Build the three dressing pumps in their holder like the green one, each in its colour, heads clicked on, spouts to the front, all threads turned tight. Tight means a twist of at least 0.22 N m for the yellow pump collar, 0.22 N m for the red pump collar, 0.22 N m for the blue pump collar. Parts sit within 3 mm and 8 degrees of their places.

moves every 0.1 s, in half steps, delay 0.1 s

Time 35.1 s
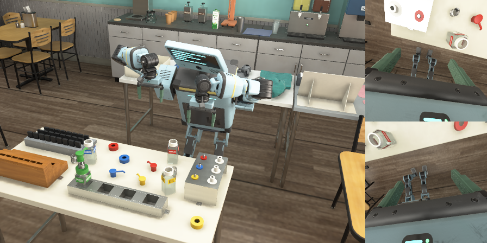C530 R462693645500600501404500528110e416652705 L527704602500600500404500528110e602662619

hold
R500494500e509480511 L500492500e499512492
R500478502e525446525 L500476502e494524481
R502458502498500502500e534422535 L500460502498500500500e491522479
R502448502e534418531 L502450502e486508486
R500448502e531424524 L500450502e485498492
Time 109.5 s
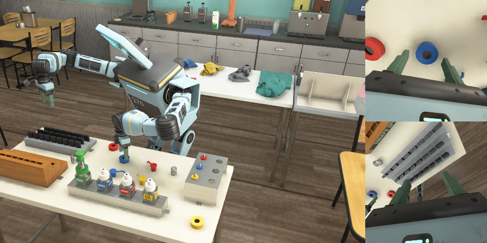C530 R323704647500600501425500566075e331665722 L429756605500600500545500411076e489685560

L502526498
L502526498
L500522500
L498516500500500500476
L500510500
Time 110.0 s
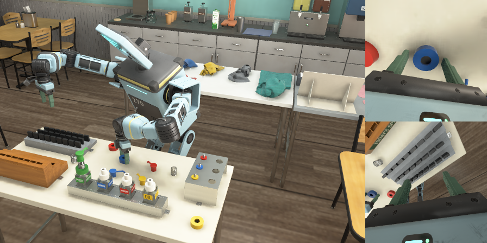C530 R323704647500600501425500566075e331665722 L429763605500600500545500411076e489688560

hold
hold
L500496500
L498484500
L499470496500496500500
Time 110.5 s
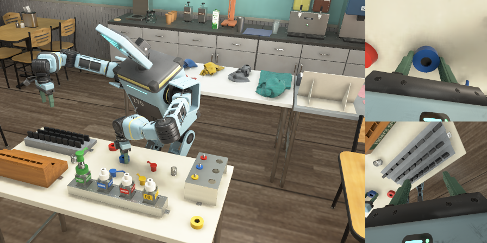C530 R323704647500600501425500566075e331665722 L429763605500600500545500411055e489689560

L497454479500478500500
L495442459500456500500
L492438436500436500500e535464496
L490442424500424500500e537466497
L488442420500418500500e528474500
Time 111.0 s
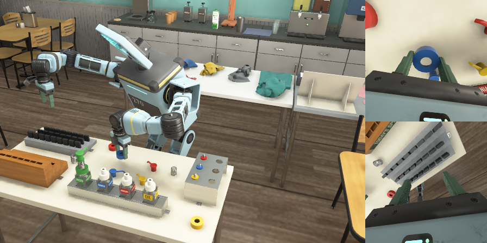C530 R323704647500600501425500566075e331665722 L427747592499600500580501440055e496680559

L490442418500416500500e524476501
L490442418498418500500e518472502
L490442418498418500500e510474503
L488444420500418500500e508478503
L488444418500416500500e501474504
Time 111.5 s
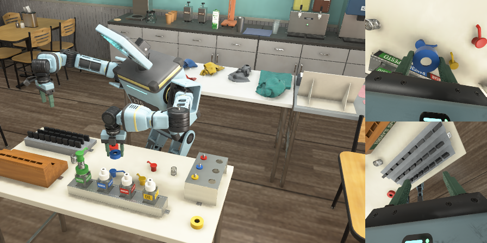C530 R323704647500600501425500566075e331665722 L425733572500600500600500507055e501675559

L490442418500416500500
L490444418500418500500
L488442420498418500500
L488446420498418498500
L490468424498422500500
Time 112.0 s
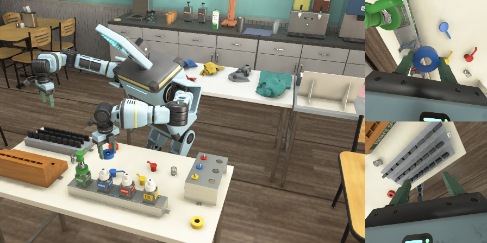C530 R323704647500600501425500566075e331665722 L421716547500600501558499582055e497667561

L491496428498428500500
L493530445500444500500
L497554463500462500500
L498556482498482500500
L499538496
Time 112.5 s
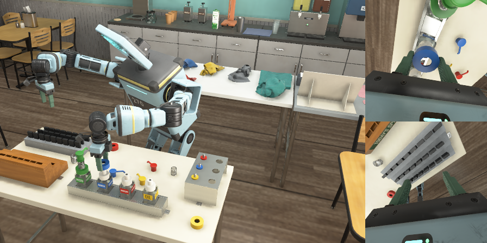C530 R323705647500600501425500566075e331665722 L420722534500600501516499599055e492670561

L500522500
L500512500
L500508502
hold
L500500500
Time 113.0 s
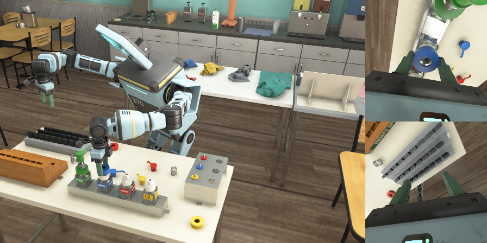C530 R323704647500600501425500566075e331665722 L420727534500600500516500599055e493673560

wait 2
L500500502
L500504502e498496500
L500510500e498498500
L500514500e500502500
L500514500
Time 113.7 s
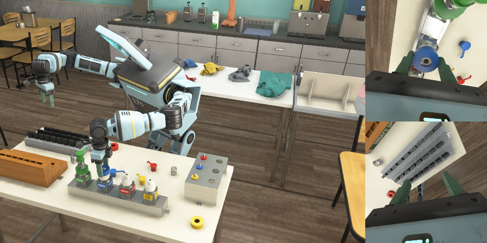C530 R323704647500600501425500566075e331665722 L420728534500600500516500599055e492672560

L502520500
L502518500
L500510500
L500506500
hold
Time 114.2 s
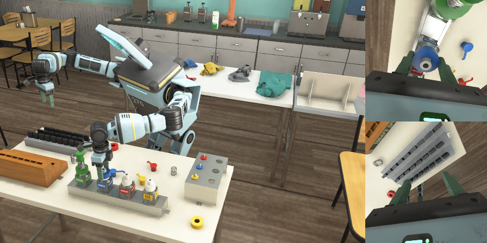C530 R323704647500600501425500566075e331665722 L420732534500600500516500599055e493674560

hold
L500502500500516500500
L500504500500538500500
L500502500500568500500
L500502500500592500500
L500502500500602500500
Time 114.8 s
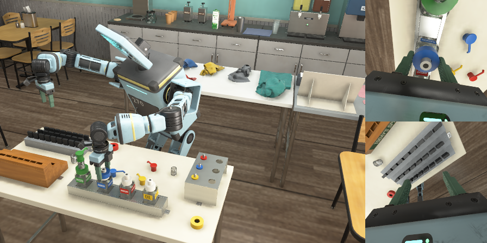C530 R323704647500600501425500566075e331665722 L420732534500600500543500590055e493674560

L500502500500606500500
L500502500500606500500
L500502500500606500500
L500502500500606500500e500498500
L500502500500606500500
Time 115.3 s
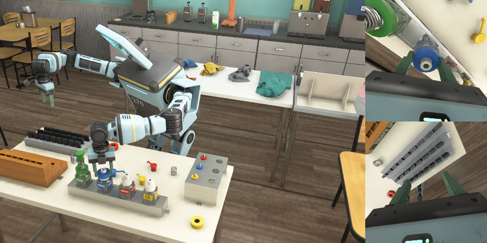C530 R323704647500600501425500566075e331665722 L420732534500600500599500513055e493677560

L500502500500608500500
L500502500502606500500
L500502500502606500500
L498502500500606500500
L498500500500606500500
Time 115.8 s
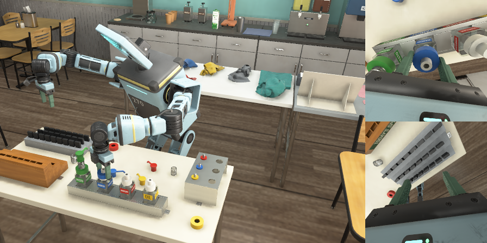C530 R323704647500600501425500566075e331665722 L420732534500600500556500417055e493678559

L498500500500606500500
L500500500500606500500e502496500
L500500500502606500500
L500500500502606500500
L500500500502606500500
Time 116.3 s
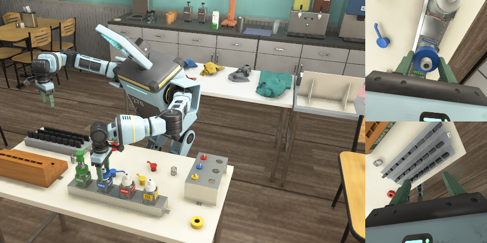C530 R323704647500600501425500566075e331665722 L420733534500600500460500409055e493678559

L500500500502606500500
L500500500502606500500
L500500502500606500500
L500500502500606500500e500498500
L500500500500606500500
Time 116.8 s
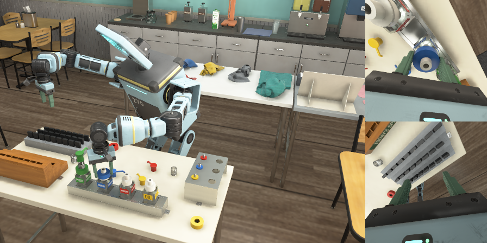C530 R323704647500600501425500566075e331665722 L420733534500600500401500486055e493680559

L500500500502606500500
L500500500500606500500
L500500500500604500500
L500498500500592500500
L500498500500576500512
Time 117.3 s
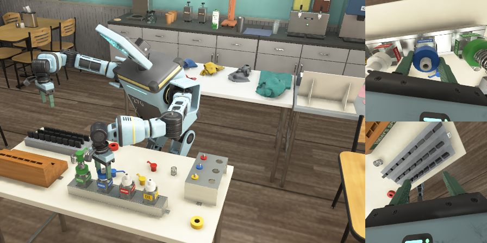C530 R323704647500600501425500566075e331665722 L420733534500600500433500574055e493681559

L500498500500544500500
L500500500500516500500
hold
L500500500500494500500e498494500
L500500500500468500500e498494500
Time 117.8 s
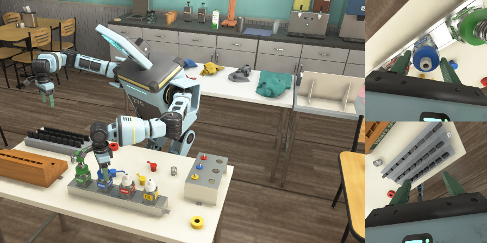C530 R323704647500600501425500566075e331665722 L420733534500600500457500590067e493681559

L500500500500438500500
L500502500500416500500
L500500500500402500500
L500500500500396500500e498494500
L500500500500394500500
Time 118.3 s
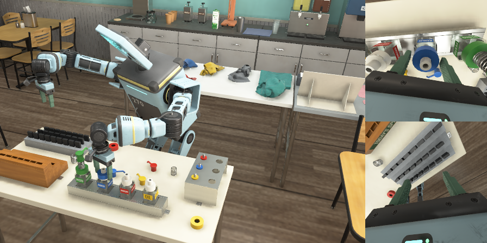C530 R323704647500600501425500566075e331665722 L420733534500600500413500549067e493680559

L500500500500396500500
L500500500500396500500
L500500500500396500500
L500500500500396500500e502490502
L500500500500394500500
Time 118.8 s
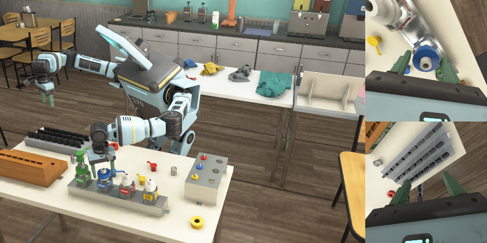C530 R323704647500600501425500566075e331665722 L420733534500600500411500454067e493680559

L500498500498394500500
L502504500500396498500
L500498500500396500500
L500500500500396500500
L500500500498394500500
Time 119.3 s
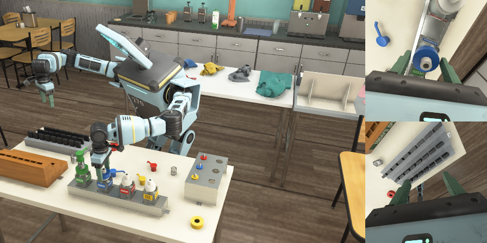C530 R323705647500600501425500566075e331664722 L420733534500600501491501400067e493678559

L500500500498394500500e500492500
L500498500500398500500
L500500500500410500500
L500498500500426500500
L500500500500456500500
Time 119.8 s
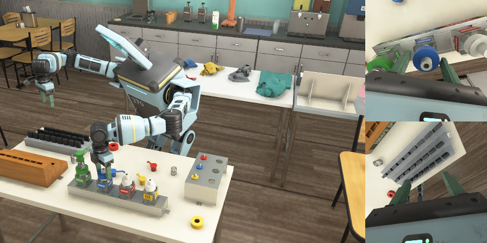C530 R323704647500600500425500566075e331665722 L420733534500600500576500435067e493677559

hold
L500500500500498500500
L500500500500500500485
hold
hold
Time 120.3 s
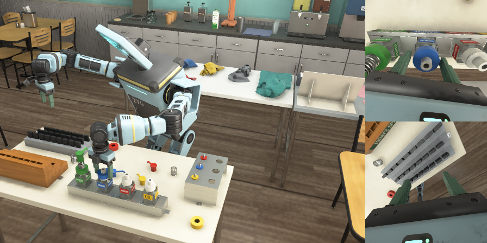C530 R323704647500600501425500566075e331665722 L420732534500600500588500452054e493677559

hold
L500502500500504500500
L500502500500516500500
L500504500500536500500
L500504500500568500500
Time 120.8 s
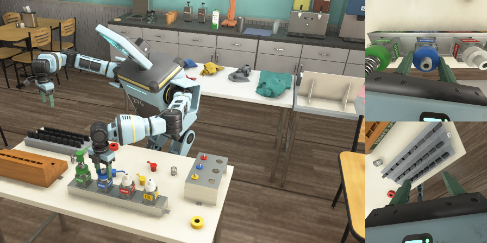C530 R323704647500600501425500566075e331665722 L420733534500600500585500447054e493677559

L500504500500596500500e500500500
L500504500500606500500
L500504500500610500500
L500504500500610500500
L500504500500610500500
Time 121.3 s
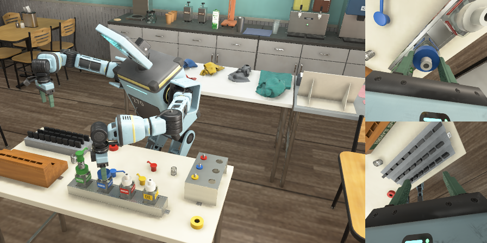C530 R323705647500600501425500566075e331665722 L420733534500600500506500400054e493678559

L500504500500608500500
L500504500500610500500
L500504500500610500500e500496500
L500502500500610500500
L500502502500610500500
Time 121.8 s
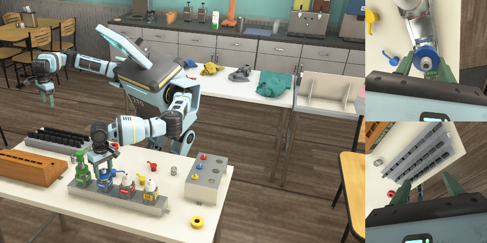C530 R323704647500600501425500566075e331665722 L420733534499600500423499436054e493679559

L500502500500608500500
L500502500500608498500
L500502500500610498500
L500502500502610500500
L500502500502606500500
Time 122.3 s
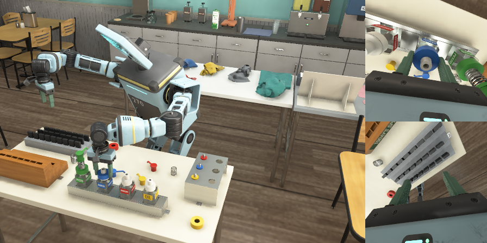C530 R323704647500600501425500566075e331665722 L420733534500600500410500543054e493681559

L500502500500596500500
L500502500500578500500e500496500
L500502500500546500500
hold
hold
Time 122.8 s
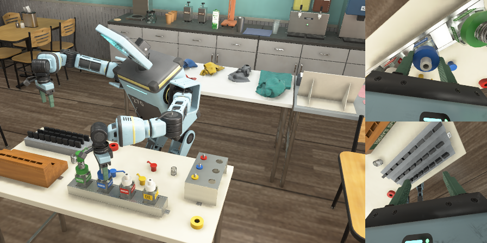C530 R323704647500600501425500566075e331665722 L420733534500600500456500590054e493680559

hold
L500500500500500500513
hold
hold
L500500500
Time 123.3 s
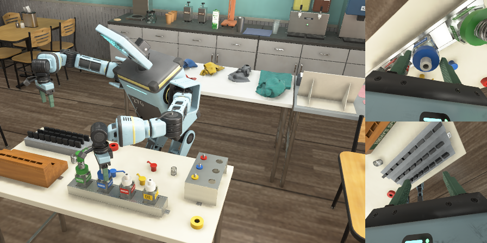C530 R323704647500600501425500566075e331665722 L420733534500600500457499590067e493680559

L500500500500482500500
L500500500500454500500
L500500500500426500500
L500500500500408500500
L500500500500400500500
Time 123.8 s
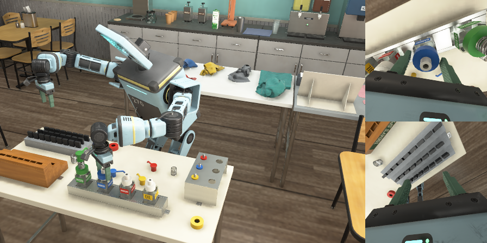C530 R323704647500600501425500566075e331665722 L420733534499600500430499571067e493680559

L500500500500396500500
L500500500500394500500e498494500
L500500500500394500500
L498500500500394500500
L500500500500396500500
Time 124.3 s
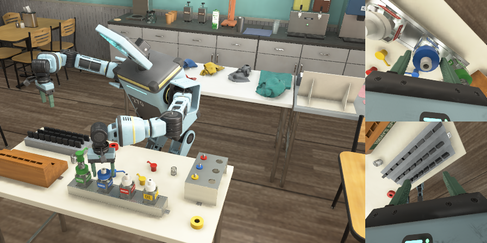C530 R323704647500600501425500566075e331665722 L420733534500600500404500472067e493680559

L500500500500396500500e502490502
L500500500500396500500
L500500500500394500500
L500504500500394500500
L500498500500396500500
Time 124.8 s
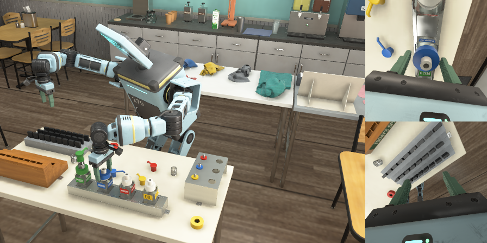C530 R323705647500600501425500566075e331664722 L420733534500600500463500407067e493679559

L500498500500396500500
L500500500500396500500
L500500500500396500500e500492500
L500500500500402500500
L500500500500414500500
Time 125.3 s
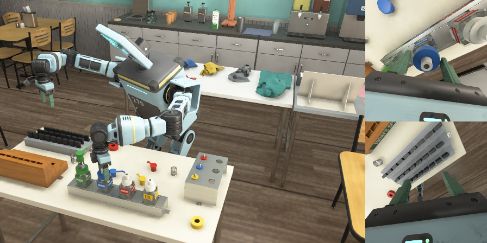C530 R323705647500600501425500566075e331665722 L420733534499600500565501424067e493678559

L500498500500440500500
L500500500500474498500
hold
L500500500500500500500
L500500500500500500483
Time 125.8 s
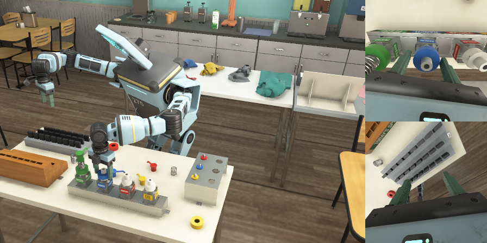C530 R323704647500600500425500566075e331665722 L420733534500600501587500451067e493677560

hold
hold
hold
L500502500500510500500
L500504500500524500500
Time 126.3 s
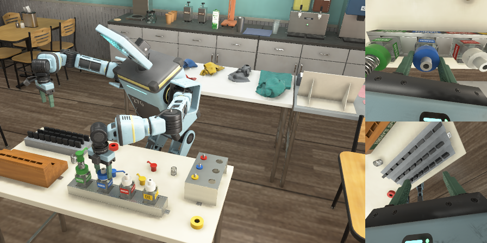C530 R323704647500600501425500566075e331665722 L420733534500600500587500451054e493677560

L500504500500550500500
L500504500500584500500
L500504500500604500500
L500504500500610500500e502500500
L500504500500610500500
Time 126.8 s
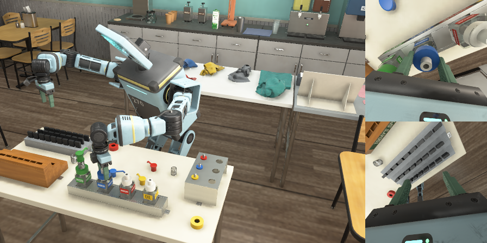C530 R323704647500600501425500566075e331665722 L420733534500600500545500411054e493678559

L500504500500610500500
L500504500500608500500
L500504500500608500500
L500502500500610500500
L500502500500610500500
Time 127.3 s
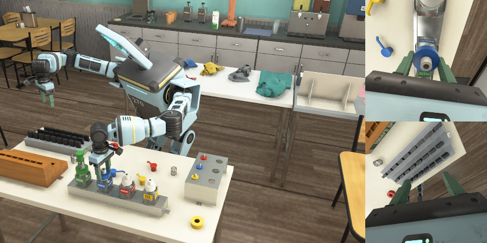C530 R323704647500600501425500566075e331665722 L420733534500600500438500421054e493680559

L500502500500610500500e500498500
L500502500500610500500
L500502500500608500500
L500502500502608500500
L500502500502610500500
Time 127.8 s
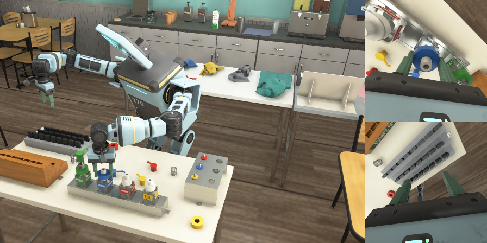C530 R323704647500600501425500566075e331665722 L420733534500600500401500513054e493680559

L500502500500610500500
L500502500500600500500
L500502500500588500500e498496500
L500500500500566500500
hold
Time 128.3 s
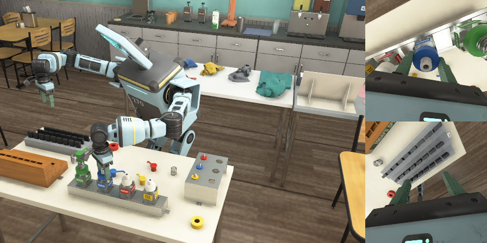C530 R323705647500600501425500566075e331665722 L420733534500600500448500586056e493680559

L498500500500512500500
hold
hold
L500500500500504500517
hold
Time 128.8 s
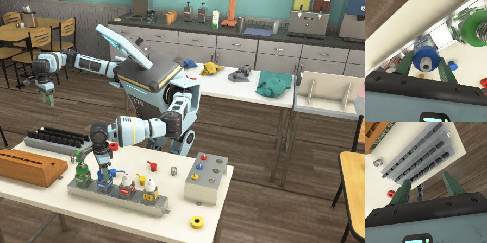C530 R323704647500600501425500566075e331665722 L420733534500600500455500589055e493681559

hold
L500500500
L500492500
L500478500
L499458504500496500504
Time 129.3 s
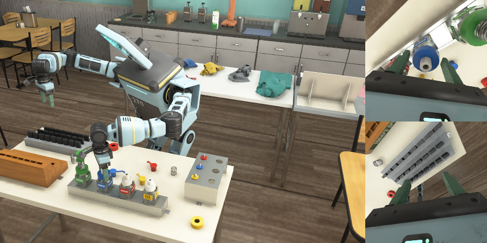C530 R323704647500600501425500566075e331665722 L420732534500600500457500590072e493680559

L498438512500490500500
L496440532500476500500
L493462558500454500500
L492492576500438500500
L491518588500428500500
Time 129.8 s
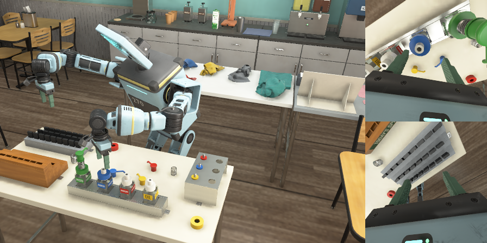C530 R323704647500600501425500566075e331665722 L419720542500600500440500580076e493675560

L490532593500422500500e500498500
L488536595500422500500
L488534597500420500500
L490536597502420500500
L490534597502420502500
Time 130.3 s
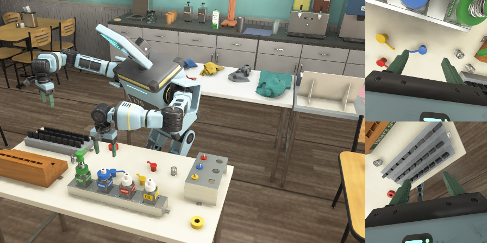C530 R323705647500600501425500566075e331665722 L416728570500600499401500513076e492675560

L488534597500420500500e467500506
L488534595500420500500e459498509
L488534597500420500500e454504510
L490534595502420500500e450504514
L490534595500420502500e448506515
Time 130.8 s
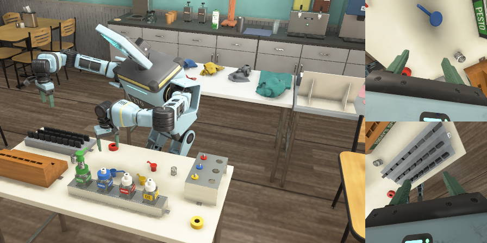C530 R323704647500600501425500566075e331665722 L413737594500600499415500448076e483676562

L490534595500420502500e441508521
L490536597500420500500
L488536595502420500500
L489538589500426502500
L492540580500434502500
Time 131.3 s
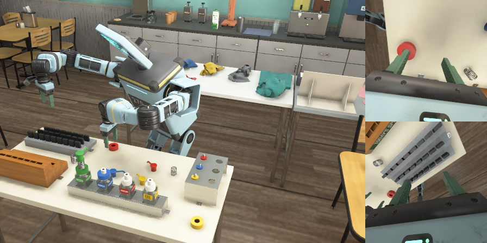C530 R323704647500600501425500566075e331665722 L410748623500600500481500402076e462680570

L495540554500454500500
L497534526500476500500
L499520508
L500508500
hold
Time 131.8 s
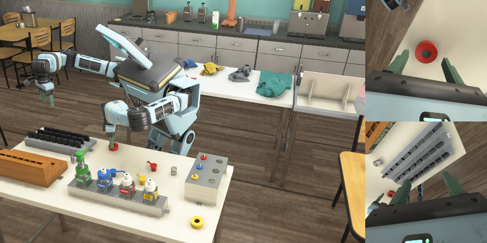C530 R323704647500600501425500566075e331665722 L409756633500600499510499400076e456684574

hold
L502510502
L504520502
L504526501e496508503
L502526500
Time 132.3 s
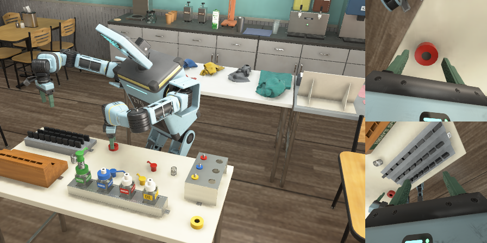C530 R323704647500600501425500566075e331665722 L409758633500600500509500400076e456686574

L500522500
L500516500500500500476
hold
L500502500
hold
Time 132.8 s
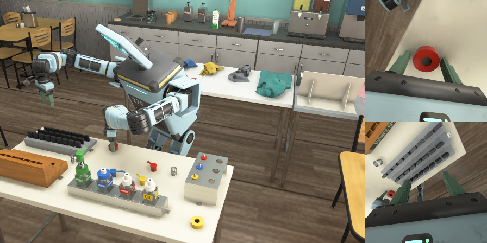C530 R323704647500600501425500566075e331665722 L410763633500600500509500400056e455688574

L500498500
L500486500
L501472496500496500500
L507456481500484500500
L513446461502470500500
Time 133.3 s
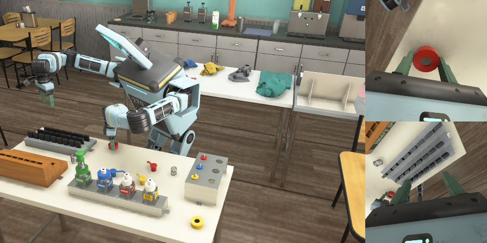C530 R323704647500600501425500566075e331665722 L410759633500600499512500401055e457685573

L520450436502450500500
L529458417500434500500
L532462409500428500500e583472462
L532460409500426500500
L532460409500426500500
